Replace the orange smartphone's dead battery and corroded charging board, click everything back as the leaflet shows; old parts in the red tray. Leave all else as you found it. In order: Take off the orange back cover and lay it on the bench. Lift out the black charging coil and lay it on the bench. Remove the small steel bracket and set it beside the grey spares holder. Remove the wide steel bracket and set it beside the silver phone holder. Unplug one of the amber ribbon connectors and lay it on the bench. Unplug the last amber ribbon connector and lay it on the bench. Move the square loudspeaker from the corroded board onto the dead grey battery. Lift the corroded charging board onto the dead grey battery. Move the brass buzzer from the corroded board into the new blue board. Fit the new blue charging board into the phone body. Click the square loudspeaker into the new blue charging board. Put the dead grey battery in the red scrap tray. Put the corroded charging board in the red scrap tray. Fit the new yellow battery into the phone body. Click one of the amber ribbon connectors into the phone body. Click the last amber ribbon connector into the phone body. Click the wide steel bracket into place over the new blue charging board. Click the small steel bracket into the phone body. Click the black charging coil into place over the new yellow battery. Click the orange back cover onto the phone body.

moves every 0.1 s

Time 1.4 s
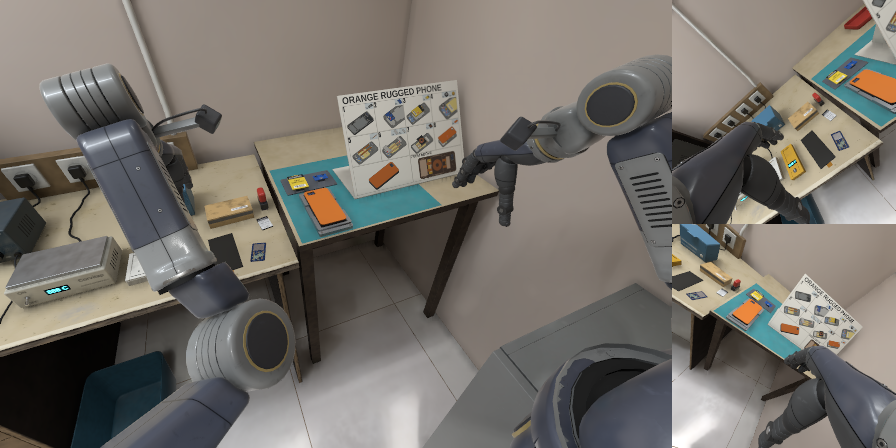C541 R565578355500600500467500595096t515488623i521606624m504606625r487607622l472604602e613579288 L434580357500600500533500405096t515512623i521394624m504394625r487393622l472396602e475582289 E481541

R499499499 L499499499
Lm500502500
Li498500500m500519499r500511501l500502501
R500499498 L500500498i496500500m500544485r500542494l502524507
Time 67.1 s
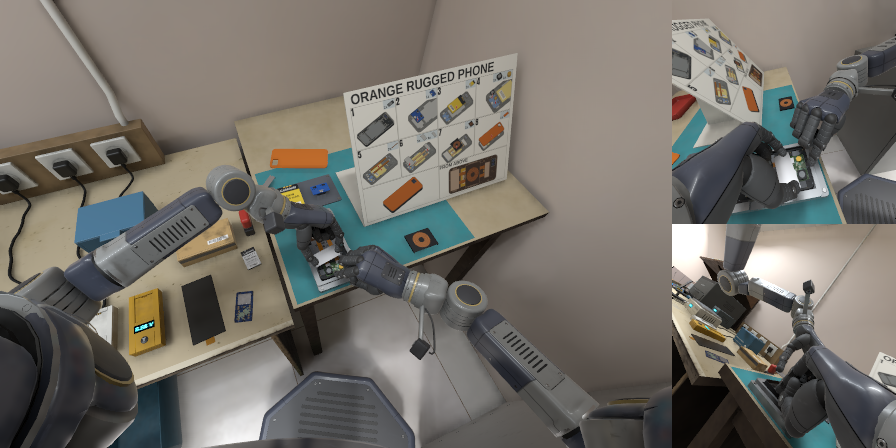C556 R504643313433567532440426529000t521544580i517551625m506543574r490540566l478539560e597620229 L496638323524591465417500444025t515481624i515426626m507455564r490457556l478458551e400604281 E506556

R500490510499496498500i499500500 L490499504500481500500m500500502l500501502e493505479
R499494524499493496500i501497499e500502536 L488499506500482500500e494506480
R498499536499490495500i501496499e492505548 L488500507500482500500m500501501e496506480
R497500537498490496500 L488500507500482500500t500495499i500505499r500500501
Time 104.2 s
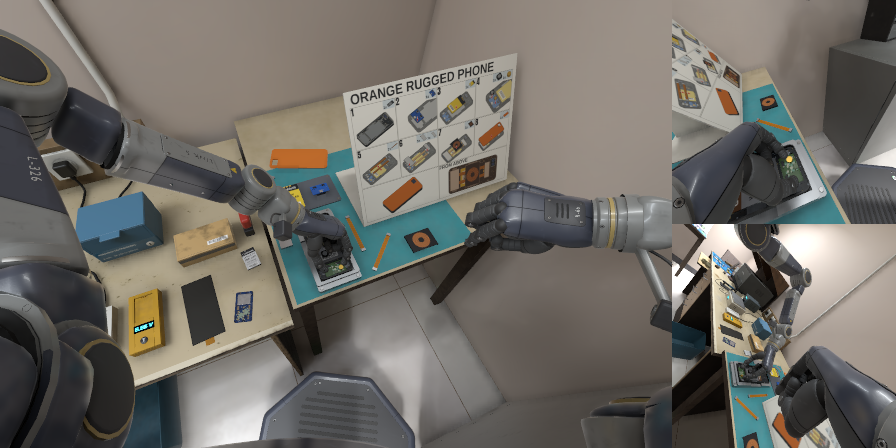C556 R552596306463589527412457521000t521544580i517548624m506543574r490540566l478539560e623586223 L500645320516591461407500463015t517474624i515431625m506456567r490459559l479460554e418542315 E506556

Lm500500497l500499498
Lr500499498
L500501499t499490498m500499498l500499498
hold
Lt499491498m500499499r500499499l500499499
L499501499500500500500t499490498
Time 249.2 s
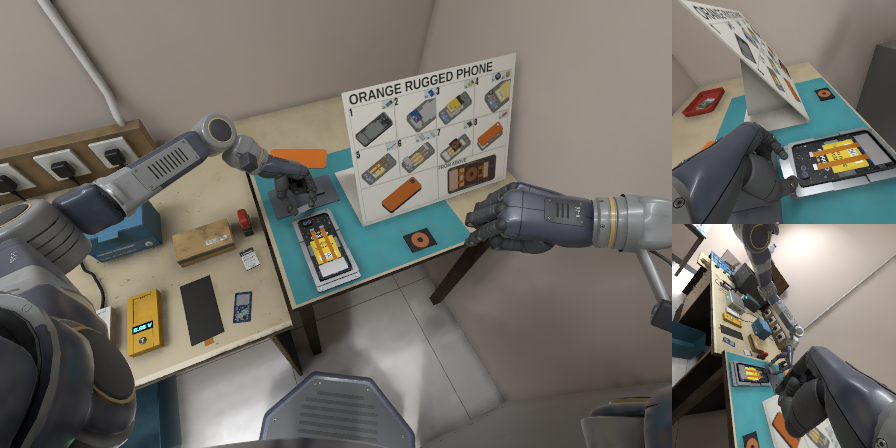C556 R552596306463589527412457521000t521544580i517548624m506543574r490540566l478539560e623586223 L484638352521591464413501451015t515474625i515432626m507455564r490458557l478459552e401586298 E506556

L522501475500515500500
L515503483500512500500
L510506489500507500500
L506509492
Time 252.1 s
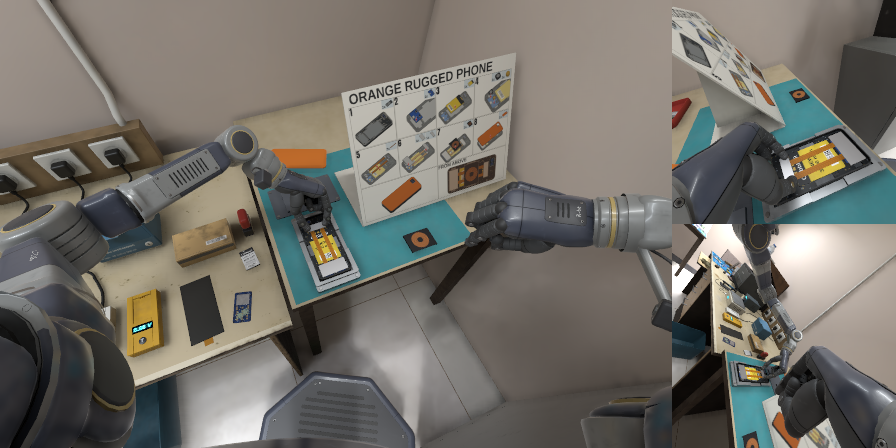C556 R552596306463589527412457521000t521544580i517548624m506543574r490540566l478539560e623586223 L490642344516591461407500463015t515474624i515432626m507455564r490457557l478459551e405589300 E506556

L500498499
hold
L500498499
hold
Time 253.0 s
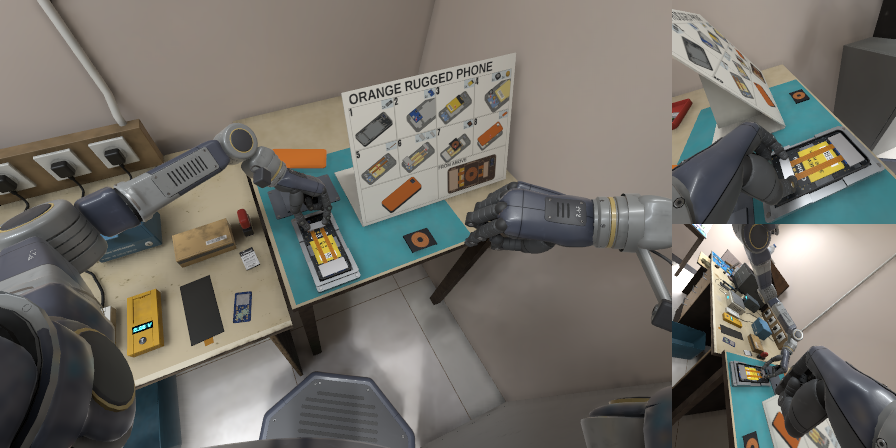C556 R552596306463589527412457521000t521544580i517548624m506543574r490540566l478539560e623586223 L490641344515591461407500463015t515474624i515432626m507455564r489458557l478459552e405588300 E506556

hold
hold
L500503499
L501507499500499500500
L501508499
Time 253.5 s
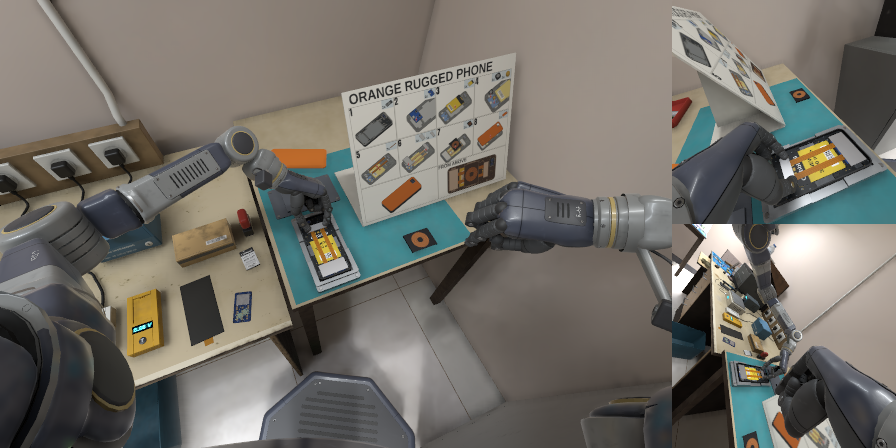C556 R552596306463589527412457521000t521544580i517548624m506543574r490540566l478539560e623586223 L490642344516591461407500463015t515474624i515432626m507455564r489458557l478459552e405589300 E506556

L500507500500500500500
L499507499500501500500t501490498e502500502
L499510499t500488498i501510498
L498512499500501501500t500486497i501511497r500499499
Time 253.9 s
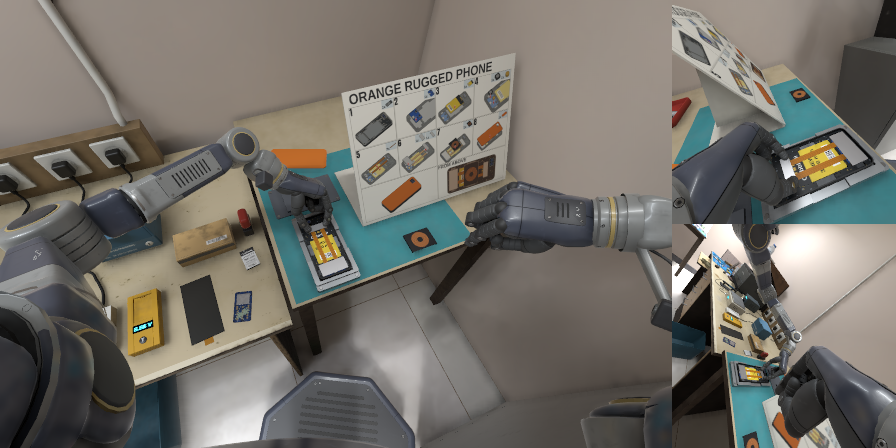C556 R553596306463589527412457521000t521544580i517548624m506543574r490540566l478539560e623586223 L490643345517591461407501463016t517475625i516434626m507455564r489458557l478459552e406589301 E506556

L498513499500501501500t500485496i501512496m500500499
L498514498500501501500t499483496i501514496l501499499
L498513498t499481495i501515495
L498508498i501515496
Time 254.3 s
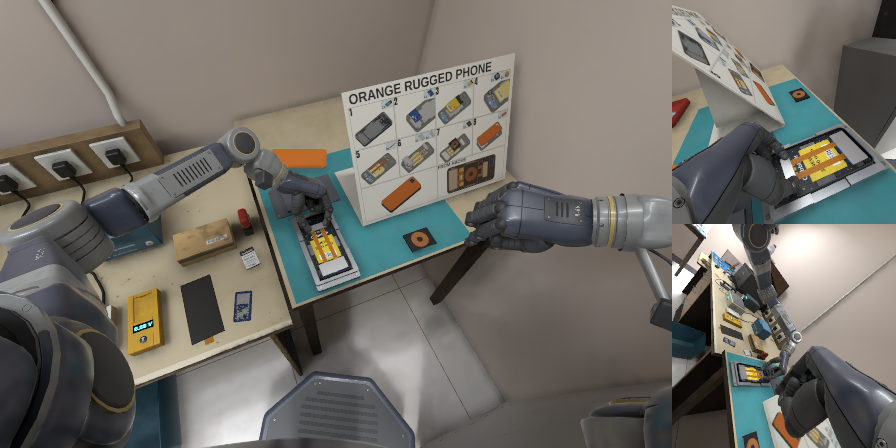C556 R552596306463589527412457521000t521544580i517548624m506543574r490540566l478539560e623586224 L490643346516590461407501464016t517475625i516433625m507455563r490457556l478458551e406590302 E506556

L498504497500499501500
L499501498500498501500
L499498498
L499497498
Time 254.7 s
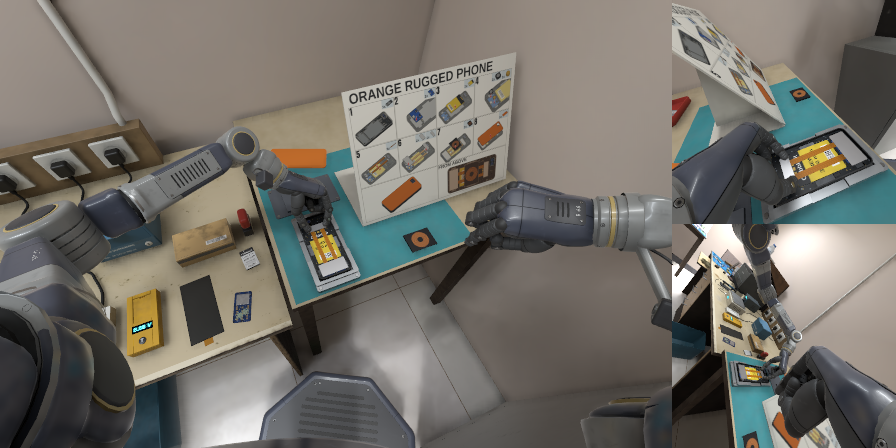C556 R552596306463589527412457521000t521544580i517548624m506543574r490540566l478539560e623586223 L490643344516591461407500463015t515474624i515432626m507455563r490457556l478458551e405589300 E506556

L499496499t501484496i502514496
Lt500490498i501510498
Lt500491498i501508498
Lm500500501l500501501
Lr500500501
hold
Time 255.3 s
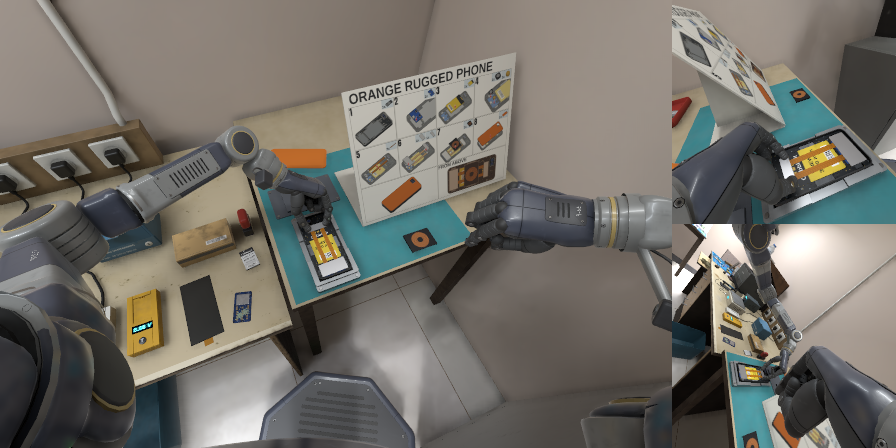C556 R552596306463589527412457521000t521544580i517548624m506543574r490540566l478539560e623586223 L490642344516591461407500463015t515474625i515432626m507455563r490457556l478459551e405589300 E506556

L500501499t500494499i501505499m500501503r500501502l500500501
L500502499t500500499i500501499m500500506r500501504l501501503
Lt500503500i500498500r500501505l501502506
Lt500504500i500497500m499500505r500501503l501501504
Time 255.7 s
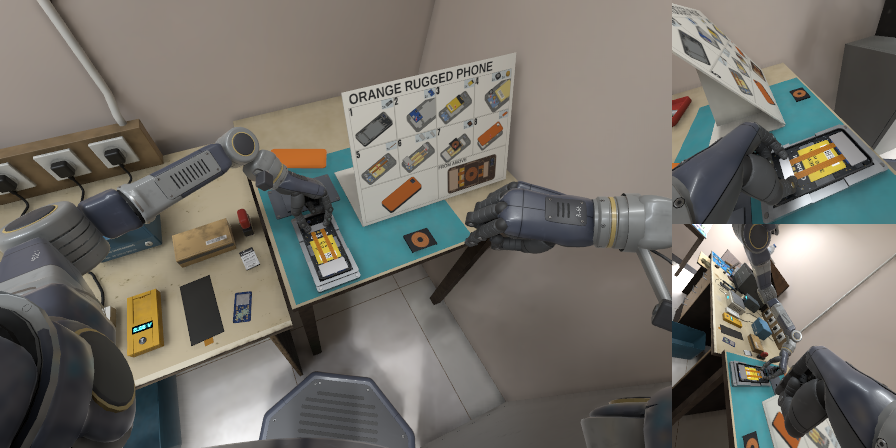C556 R552596306463589527412457521000t521544580i517548624m506543574r490540566l478539560e623586223 L490643344516591461407500463016t515474624i515432625m507455569r490458560l478460555e405589300 E506556

L499497499r500500502
L499496499r500500502l500500502
L499494499m500500502
L500493499m500500502r500500502
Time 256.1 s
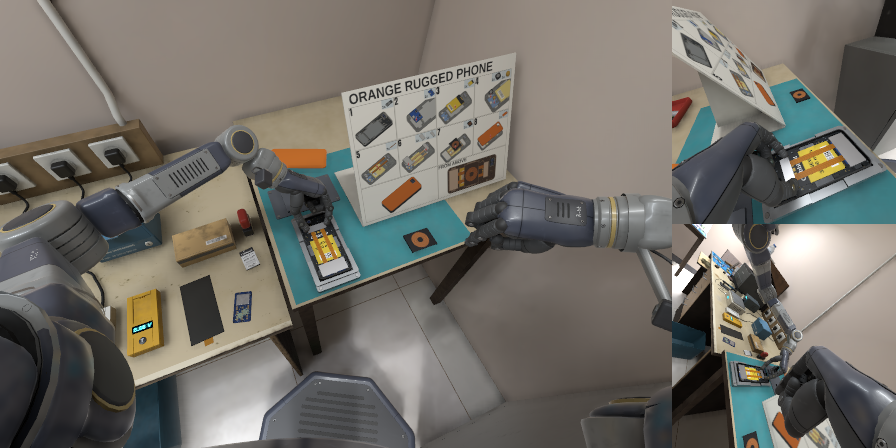C556 R552596306463589527412457521000t521544580i517548624m506543574r490540566l478539560e623586223 L490641344516591461407500463020t515478625i515429626m506456571r490458563l478461558e405589300 E506556

L500495499r500500502l501500501
Lm500500502l501500501
Lr500501501
hold
L500499498t500504500i500496500m500500501r500501501
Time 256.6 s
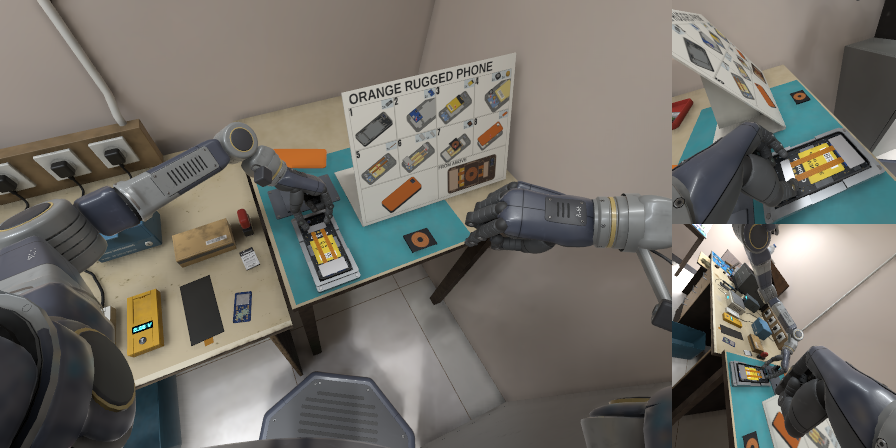C556 R552596306463589527412457521000t521544580i517548624m506543574r490540566l478539560e623586223 L490640344516591461407500463020t515478625i515429626m506456574r490459565l479461559e405588300 E506556

L502497493t500510500i500490500
L505496485e495498496
L510497474e492498493
L514498465e491500491
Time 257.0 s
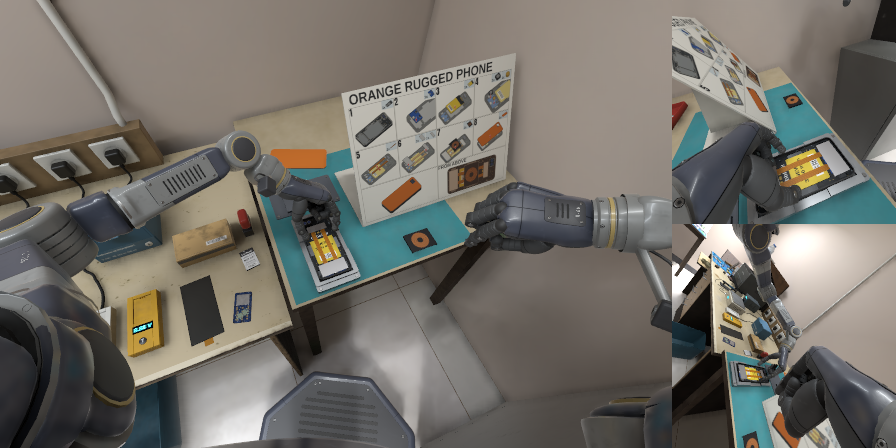C556 R552596306463589527412457521000t521544580i517548624m506543574r490540566l478539560e623586222 L493639336516591461407500463034t515487625i515419626m506456575r490460566l479461559e402588298 E506556

L522499460e495502494
L529499463e502502501
L538499477500500499500e515501514
L545500493e528500524
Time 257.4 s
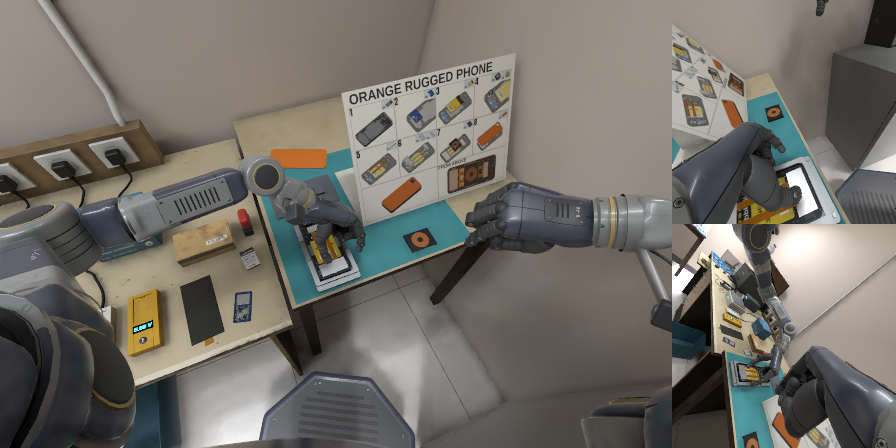C556 R553596306463589527412457521000t521544580i517548624m506543574r490540566l478539560e623586223 L505639324516591461407500462035t515487625i515419626m506456575r490460566l479461559e404588300 E506556

L548500506e537499529
L547499513e541499528
L546499517e543498525
L546499518e545498521
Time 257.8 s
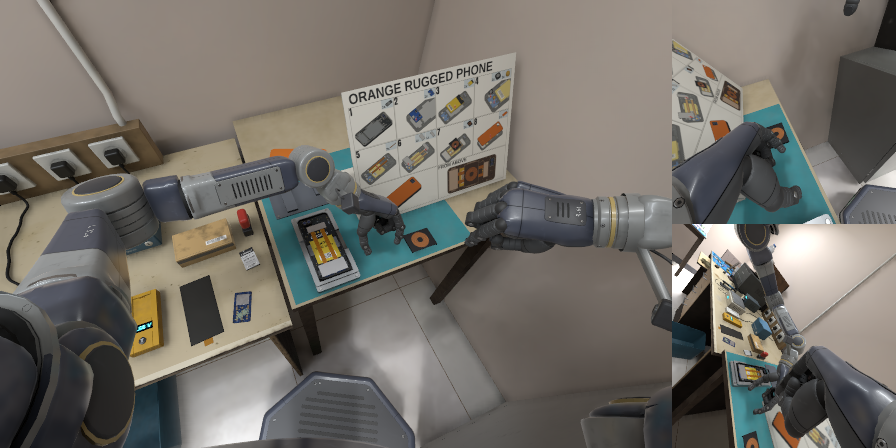C556 R552596306463589527412457521000t521544580i517548624m506543574r490540566l478539560e623586223 L526639329516590460407500463035t515487625i515419626m506456575r490460566l479461559e421587312 E506556

L545499518e547498517
L544500517e547498513
L538504515501500499500e542499509
L530509512
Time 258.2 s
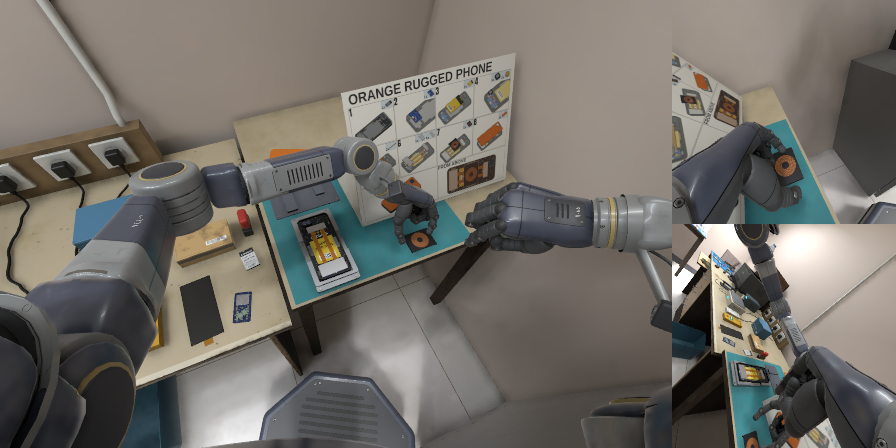C556 R552596306463589527412457521000t521544580i517548624m506543574r490540566l478539560e622586222 L547640337516590460407500463035t515487625i515419626m506456575r490460566l479461559e441586318 E506556

L517511508
L506511503
L500507500
hold
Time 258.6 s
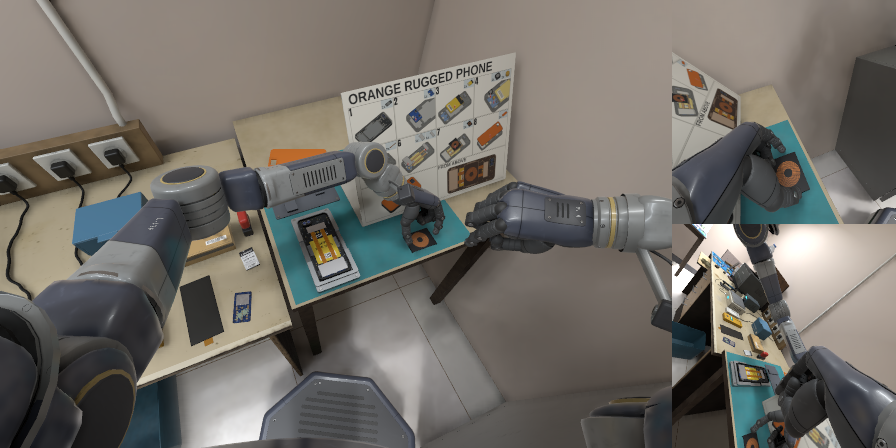C556 R552596306463589527412457521000t521544580i517548624m506543574r490540566l478539560e623586223 L550644338517590461407501463035t515487625i515419626m506456575r490460566l479461559e447588317 E506556

hold
hold
L498503500
L498507500
L499506499
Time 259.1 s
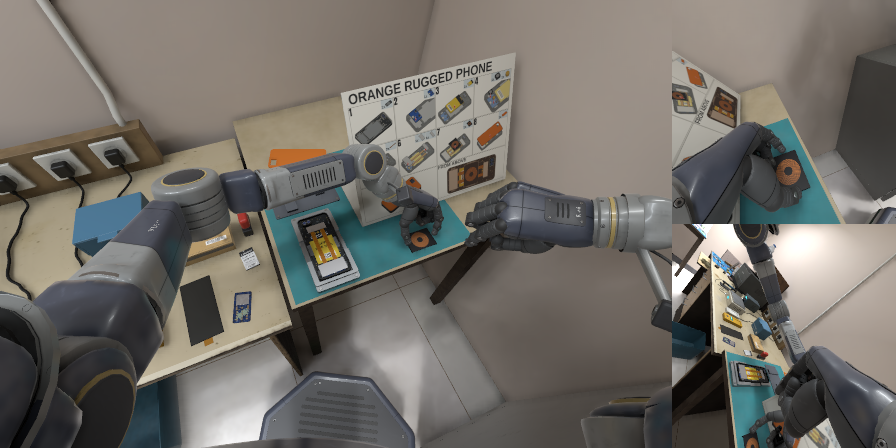C556 R552596306463589527412457521000t521544580i517548624m506543574r490540566l478539560e623586223 L550646339517591461407501463035t515487625i515419626m506456575r490460566l479461559e447590317 E506556

L499503499
L499503499
L499503499
hold
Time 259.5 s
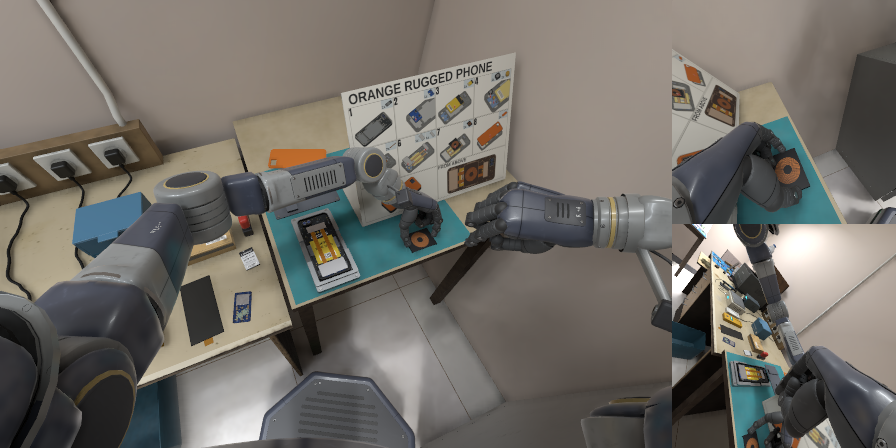C556 R552596306463589527412457521000t521544580i517548624m506543574r490540566l478539560e623586223 L550647339517591461407501463035t516488624i515419626m506456575r490460566l479461559e448590317 E506556

hold
Lt499494500i499504500
Lt500493500i500510500
Li500507500
hold
Li500501500
hold
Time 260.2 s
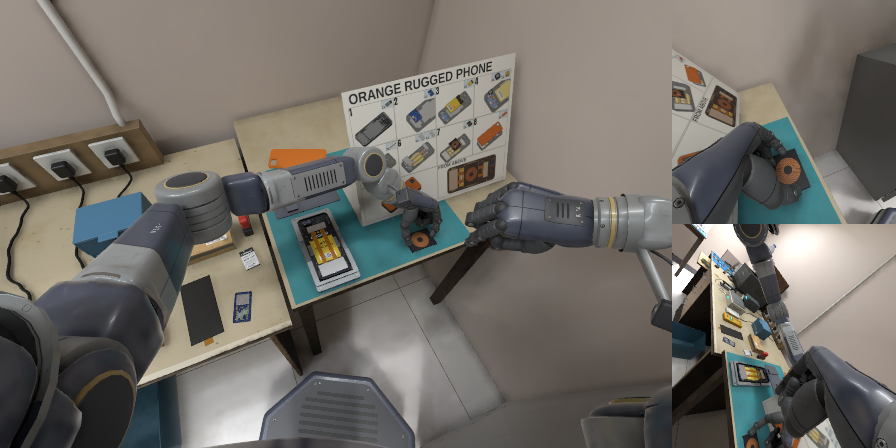C556 R552596306463589527412457521000t521544580i517548624m506543574r490540566l478539560e623586223 L550647339517591461407501463029t516484625i515423626m506456575r490460566l479461559e448590317 E506556

Lt499496500
Lt499495500
hold
Lt499495500
Lt499497499i500504499
Lt499492499i500508499m500500498r500500499l500500499
Lt499488498i501512498m500500497r500500497l500500497
hold
Li501512498m500500497r500500497
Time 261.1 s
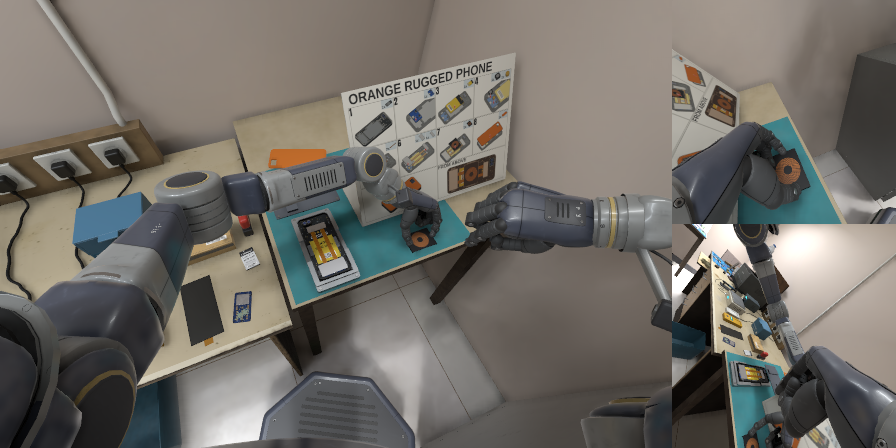C556 R552596306463589527412457521000t521544580i517548624m506543574r490540566l478539560e623586223 L550647339517591461407501463029t516483625i515423626m506456571r490460563l479461557e448590317 E506556

Lm500500497r500500497l501499498
Lm500500497l501499498
Lm500500497r500500497l501499498
Lm500500497r500499497l500500498
hold
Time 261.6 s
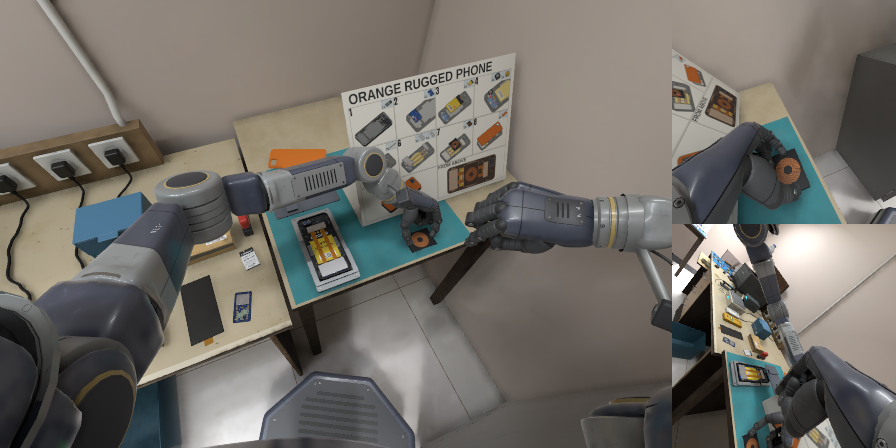C556 R552596306463589527412457521000t521544580i517548624m506543574r490540566l478539560e623586223 L550647339517591461407501463029t516484625i515423625m506456567r490459559l479460554e448590317 E506556

L498501499m500500497r500499497l500500498
L498500499
L499499499m500500497r500499498l500499498
L499497499
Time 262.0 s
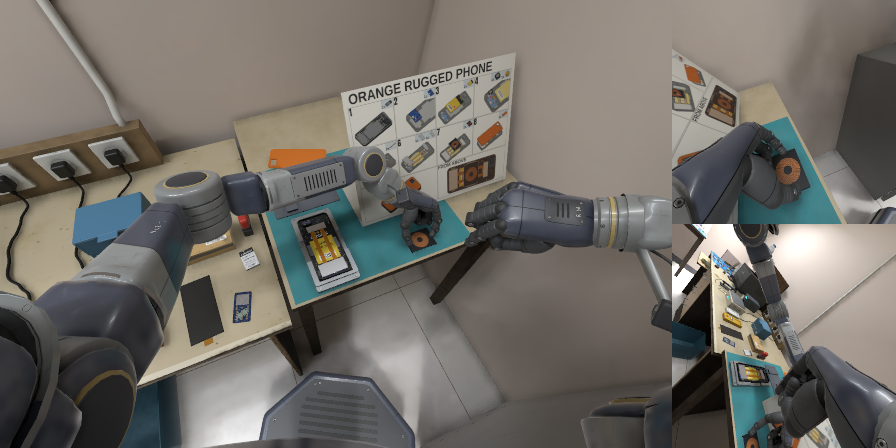C556 R552596306463589527412457521000t521544580i517548624m506543574r490540566l478539560e623586223 L550647339516591461407501463029t516483625i515423625m506456564r490458557l478459552e448590317 E506556

L499495499
L498492499
L497485498
L493479496
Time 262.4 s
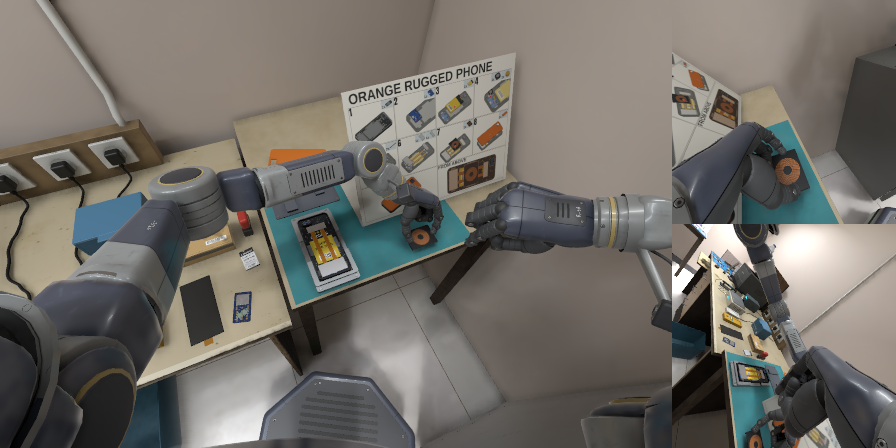C556 R552596306463589527412457521000t521544580i517548624m506543574r490540566l478539560e623586223 L550642338517591461407501463029t515483625i515423625m506456563r490458556l478459551e447589317 E506556

L479481491e476490502
L464486485e461493497
L455492482e455499491
L452497481e453503485
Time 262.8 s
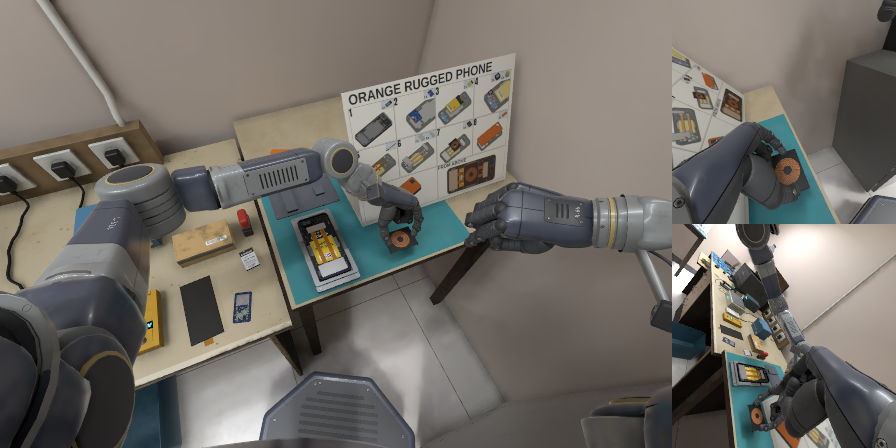C556 R552596306463589527412457521000t521544580i517548624m506543574r490540566l478539560e623586222 L534637332517591462407501463029t515483625i515423625m506456563r490458556l478459551e431586316 E506556

L452500480e455505481
L452500480e456504477
L451500481e458503474
L451500484e461503471
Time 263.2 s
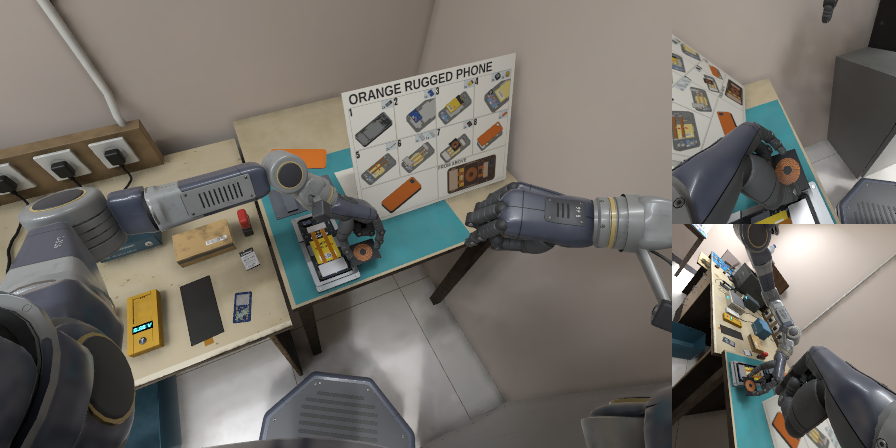C556 R552596306463589527412457521000t521544580i517548624m506543574r490540566l478539560e623586223 L513637324517591462407501462029t515483625i515423625m506456563r490458556l478459551e411587306 E506556

L452500493e467503471
L454500505e475501476
L466503518e489501488
L480505527e501502500
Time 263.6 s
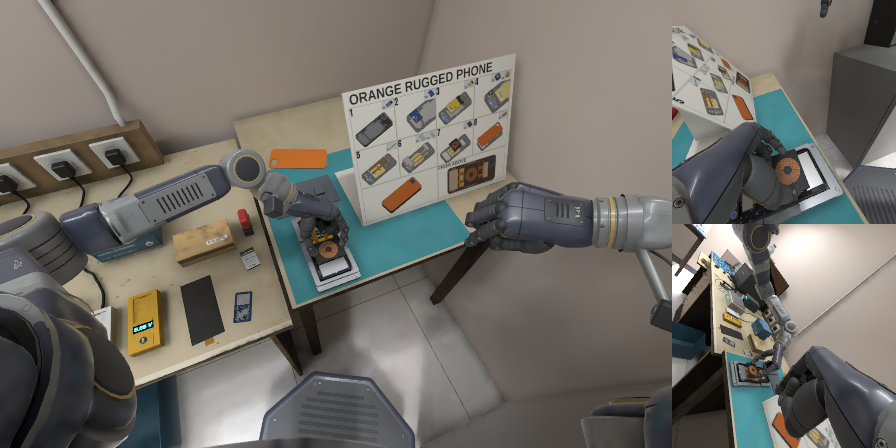C556 R553596306463589527412457521000t521544580i517548624m506543574r490540566l478539560e623586223 L497638329517591461407502462029t515483625i515423625m506456563r490458556l478459551e400589296 E506556

L491508521e506503505
L496510510e505504503
L498506502
L499502499
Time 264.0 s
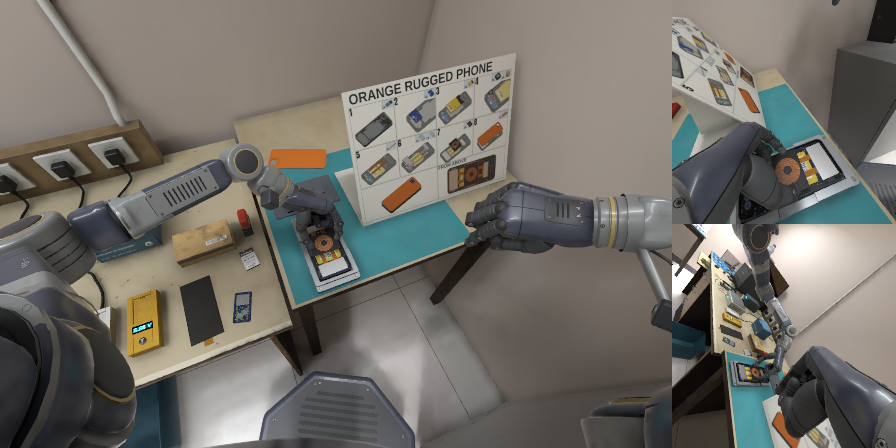C556 R552596306463589527412457521000t521544580i517548624m506543574r490540566l478539560e623586223 L495641333517591461407501463029t515483625i515423625m506456563r490458556l478459551e402590296 E506556

hold
hold
L500502500500498500500
L500505500500497500500
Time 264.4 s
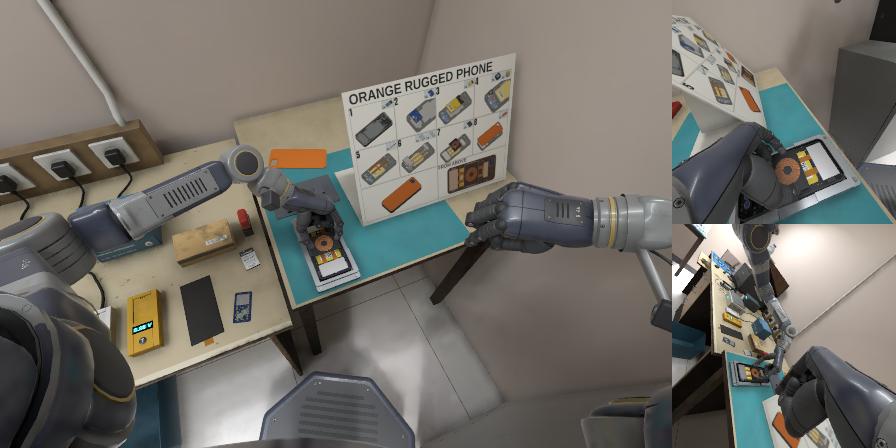C556 R552596306463589527412457521000t521544580i517548624m506543574r490540566l478539560e623586223 L495642333517590461408501461029t515483625i515423625m506456563r490458556l478459551e401590296 E506556

L499506499
L499506499
L499507499
L499509499500501500500
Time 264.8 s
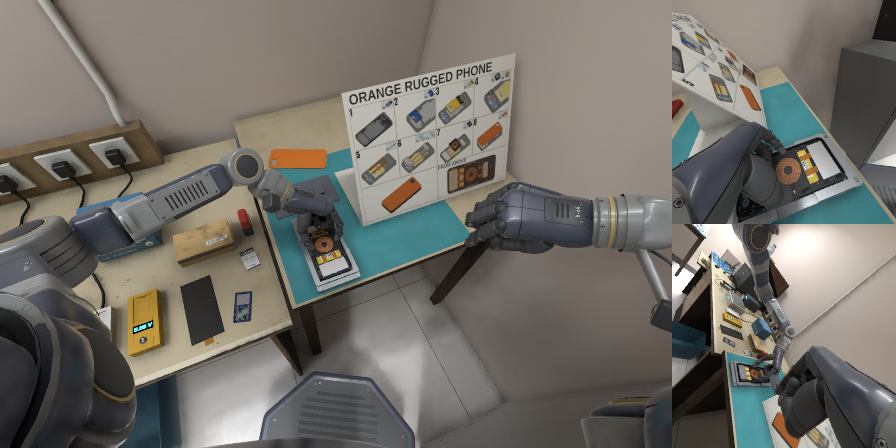C556 R552596306463589527412457521000t521544580i517548624m506543574r490540566l478539560e623586223 L495643334518590461408502461029t516484625i516423625m506456563r490458556l478459551e402591296 E506556

L499512499
L499513499500501501500
hold
hold
L499508498
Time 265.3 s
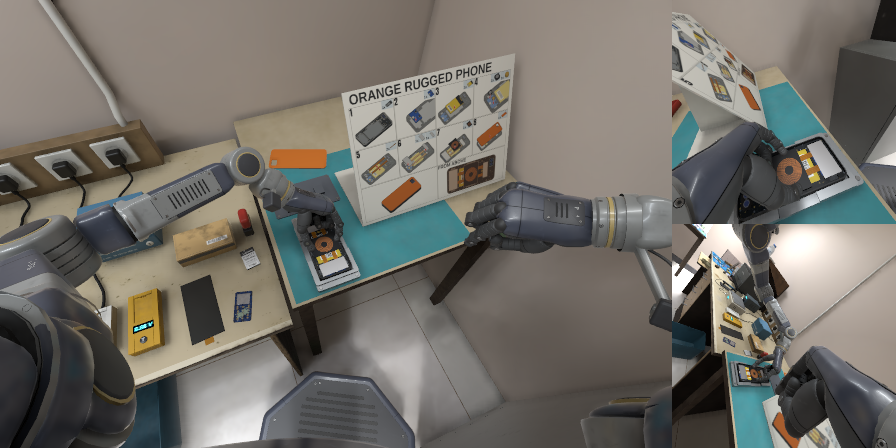C556 R553596306463589527412457521000t521544580i517548624m506543574r490540566l478539560e623586224 L495644335518590461408501462030t518485625i516424625m506456563r490458556l478459551e403592297 E506556

L499504497500499500500
L499501497
L499498498501499500500
L499497498
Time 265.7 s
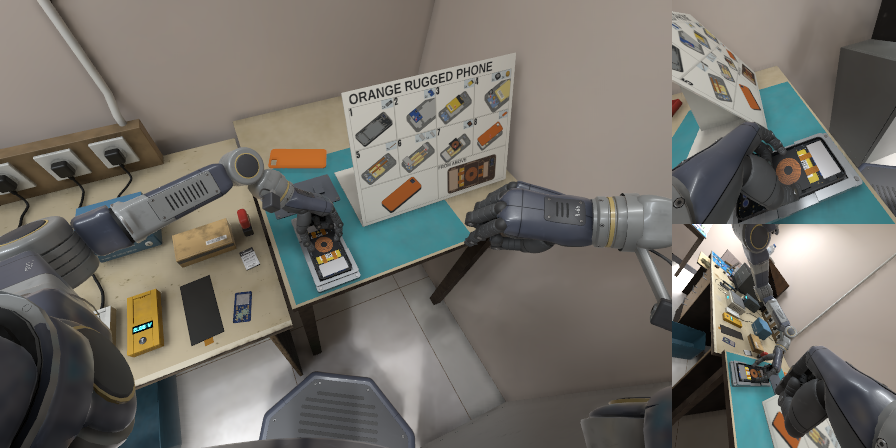C556 R552596306463589527412457521000t521544580i517548624m506543574r490540566l478539560e623586223 L495643333518590461408501461029t516484625i515424625m506456563r490458556l478459551e402591295 E506556

L500496499
L500497499
L500498499500500500500e500496502
hold
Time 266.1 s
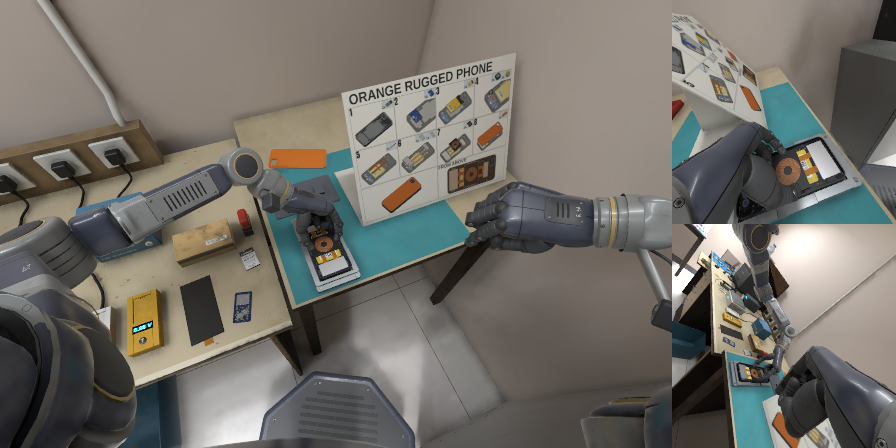C556 R552596306463589527412457521000t521544580i517548624m506543574r490540566l478539560e623586223 L495643333518591462408501460029t515484625i515424625m506456563r490458556l478459551e401591295 E506556

hold
hold
hold
L499501499t501488498i501511498m500499500r499499500
L499502499t500493499i500506499m500500503r500501502l500501501
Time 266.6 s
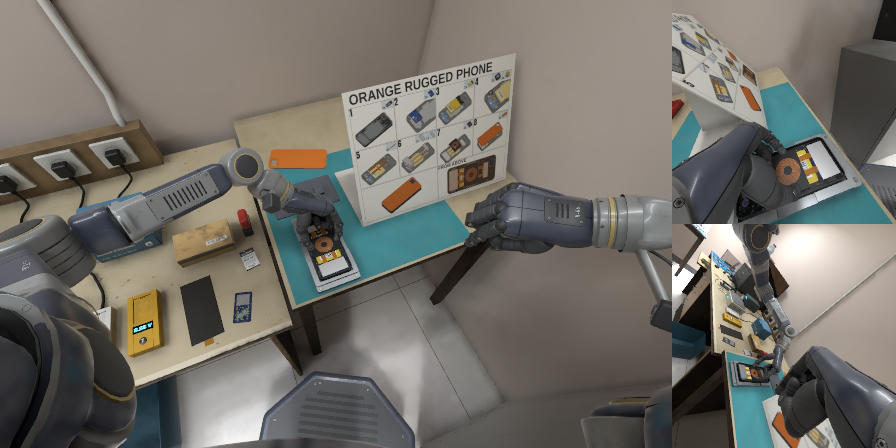C556 R552596306463589527412457521000t521544580i517548624m506543574r490540566l478539560e623586223 L495643333518591461408501460029t515484625i515424625m506456563r490458556l478459551e401591295 E506556

Lt500499500i500499500m500499507r500502506l501502506
Lt500503500i500497500m500499508r500502508l501502507
L500498500i500496500m500500506r500501507
L500496499m500501505l500500503
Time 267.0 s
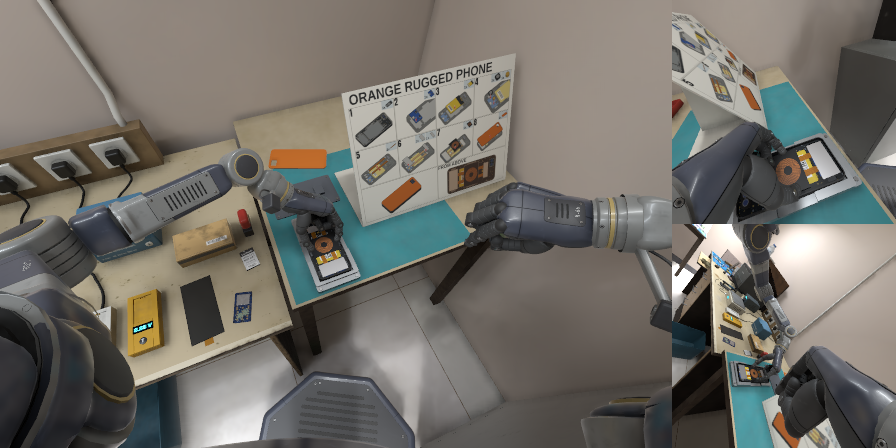C556 R552596306463589527412457521000t521544580i517548624m506543574r490540566l478539560e623586223 L495643333518591461408501460032t515485625i515422625m506455571r490460564l479461558e401591296 E506556

L500494499r500500502l500500502
L499493499
L499495499
hold
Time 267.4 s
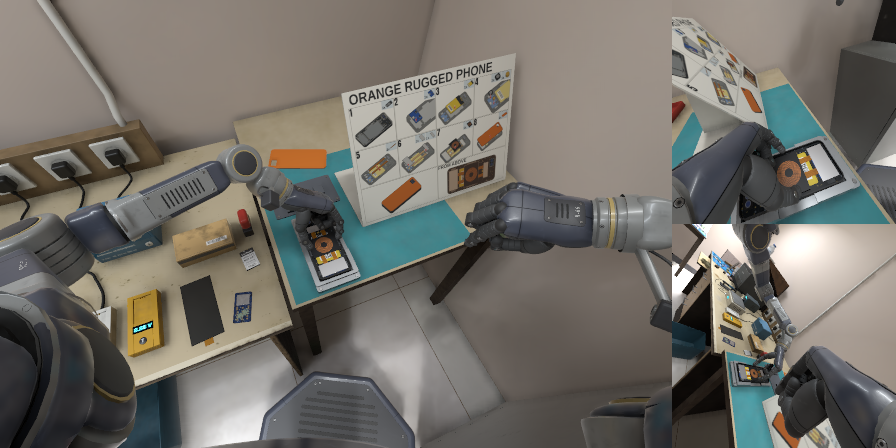C556 R552596306463589527412457521000t521544580i517548624m506543574r490540566l478539560e623586223 L495641333518591462408501460034t515487625i515419625m506456574r490460566l479461560e401590296 E506556

hold
Li500501500
L500499500t500504500i500496500
L498497506t500506500i500495500
L496494513500499500500i500495500
L494495517500493500500
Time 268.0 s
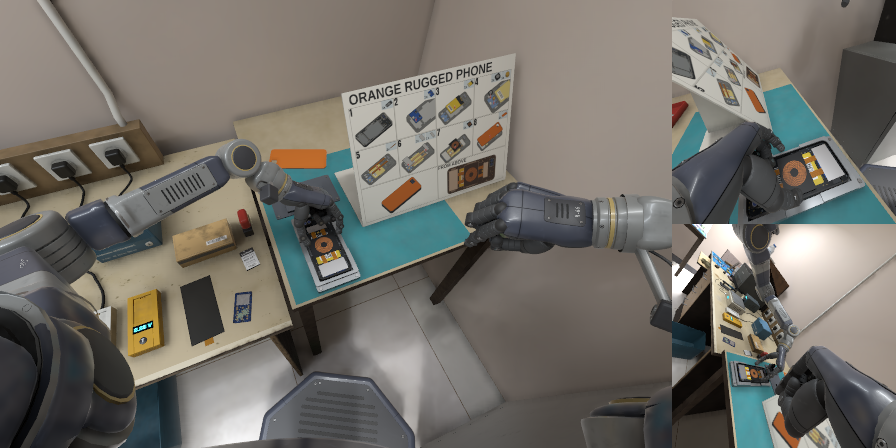C556 R552596306463589527412457521000t521544580i517548624m506543574r490540566l478539560e623586223 L494640336518591462409501460041t515492625i515415625m506456574r490460566l479461560e402589297 E506556

L494498519500487500500e496496499
L491499526500483500500e496495499
L488499534500482500500e499496501
L488500538500482500500e501497503
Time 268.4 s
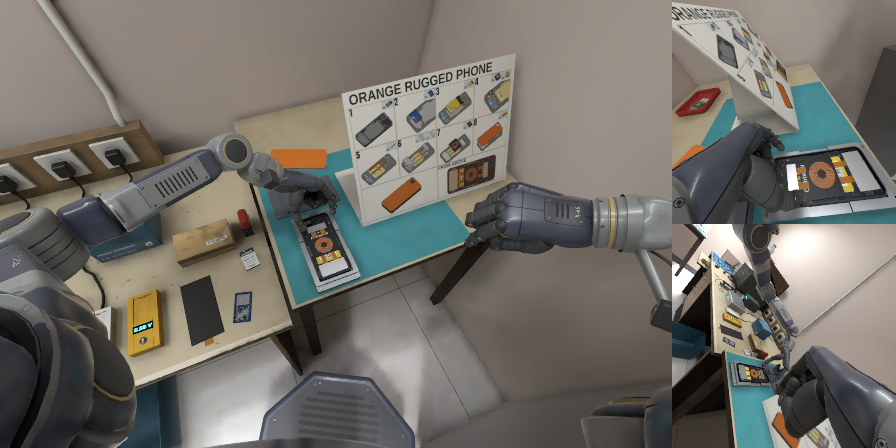C556 R552596306463589527412457521000t521544580i517548624m506543574r490540566l478539560e623586223 L490639348526590466420501440042t515492625i515414625m506456574r490460566l479461560e400588297 E506556

L489500538501482500500e502496505
L488499538501482500500e503495506
L488499538501482500500e504495507
L489500537500481500500e506494509
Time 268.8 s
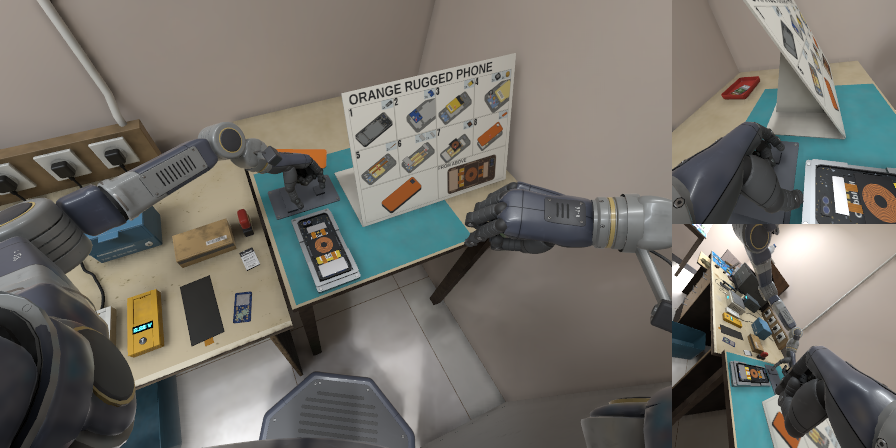C556 R552596306463589527412457521000t521544580i517548624m506543574r490540566l478539560e623586223 L486639366535590475440501420042t515492625i515414625m506456574r490460566l479461560e402585299 E506556

L489500537500481500500e507493510
L489499538501482500500
L488499538501482501500
L489499537501482501500
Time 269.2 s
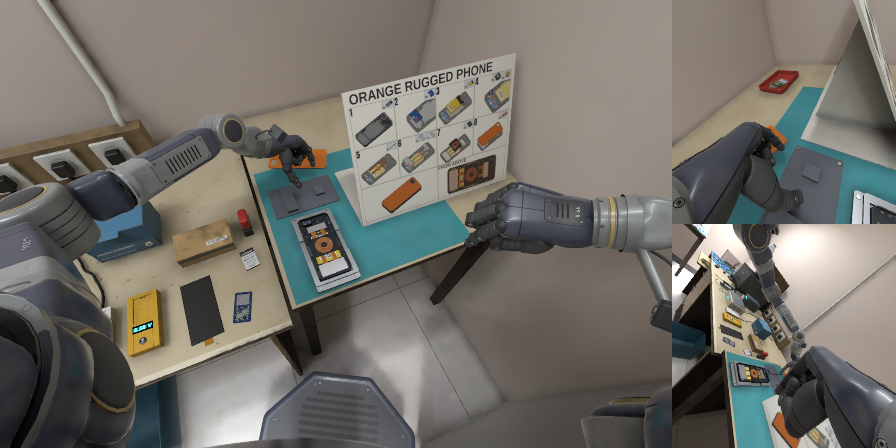C556 R552596306463589527412457521000t521544580i517548624m506543574r490540566l478539560e623586222 L482639381540590484461501408042t515492625i515414625m506456574r490460566l479461560e405583304 E506556

L489500537501482500500e513490514
L489500535500482500500
L490500531500482500500
L492503526501486501500
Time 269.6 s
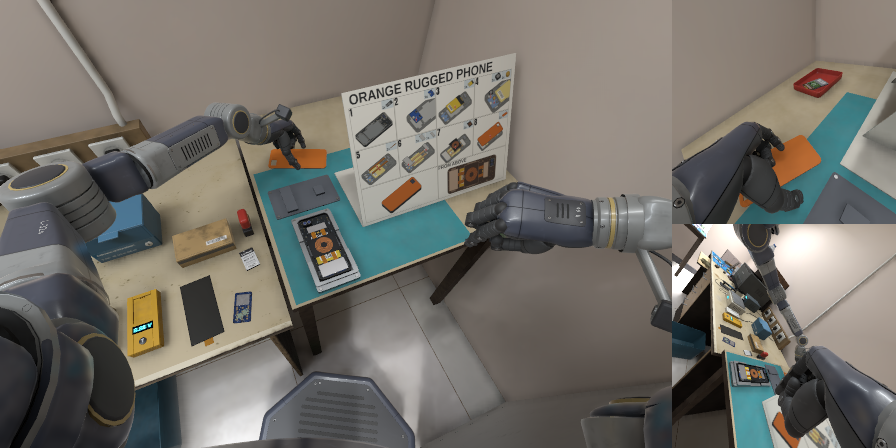C556 R552596306463589527412457521000t521544580i517548624m506543574r490540566l478539560e623586222 L477639399543590496491500400042t515492625i515414625m506456574r490460566l479461560e411579309 E506556

L494508520501490501500
L496512511
L498512505
L499507501
